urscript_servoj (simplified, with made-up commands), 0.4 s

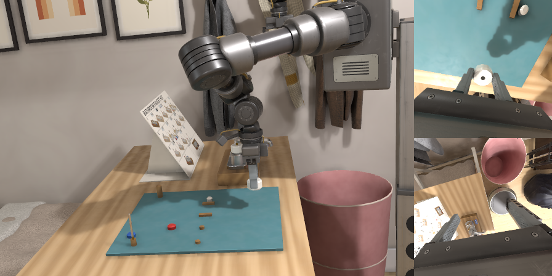R joints 151 56 -131 128 -82 32 -132, 381 -400 410, -1 0 -100, -97 -23 1, 110. L joints 84 47 -120 136 -68 -27 8, 320 302 94, 0 0 -100, 23 -97 0, 42. Torso joints 921. Base. Camera -58 1492 575, 38 -89 -26, -92 -37 -10
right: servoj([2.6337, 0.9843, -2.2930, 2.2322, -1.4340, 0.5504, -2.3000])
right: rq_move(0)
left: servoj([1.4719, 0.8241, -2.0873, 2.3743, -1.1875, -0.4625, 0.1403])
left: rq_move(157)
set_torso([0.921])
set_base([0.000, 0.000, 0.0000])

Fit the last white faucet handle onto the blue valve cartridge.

right: servoj([2.6332, 0.9869, -2.2936, 2.2338, -1.4332, 0.5486, -2.2999])
left: servoj([1.5655, 0.3713, -2.0515, 2.3524, -1.2176, -0.3352, 0.5864])
left: rq_move(172)
set_torso([0.922])
set_base([0.000, 0.000, 0.0001])
